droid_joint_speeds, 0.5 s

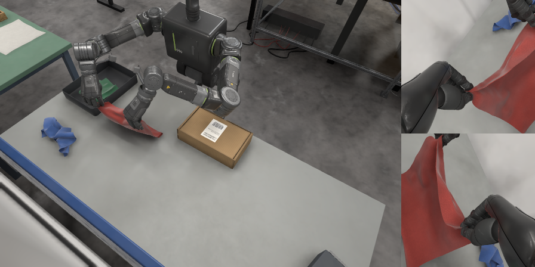R joints 85 26 -50 83 70 -90 5, 580 -105 1017, -6 -5 -100, 74 66 -8, 0, tips 15 40 124, 21 51 126, 4 49 125, -13 47 122, -27 49 109. L joints 93 29 -61 87 67 -90 31, 581 108 1037, -7 3 -100, -93 35 8, 0, tips 14 -46 123, 23 -51 126, 3 -44 124, -13 -47 122, -28 -49 110. Torso joints 232. Base. Camera 1019 671 1883, -51 -31 -80, -55 83 3

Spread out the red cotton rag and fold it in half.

[0.00, -0.17, -0.04, -0.52, -0.07, 0.21, -0.33, 1.00, 0.000, 0.000, 0.000, 0.000, 0.000, 0.000, 0.000, 0.000, 0.000, 0.000, 0.000, 0.000, 0.000, 0.000, 0.000, -0.06, -0.17, -0.04, -0.46, -0.10, 0.23, -0.27, 1.00, 0.000, 0.000, 0.000, 0.000, 0.000, 0.000, 0.000, 0.000, 0.000, 0.000, 0.000, 0.000, 0.000, 0.000, 0.000, 0.000, 0.000, 0.000, 0.000]
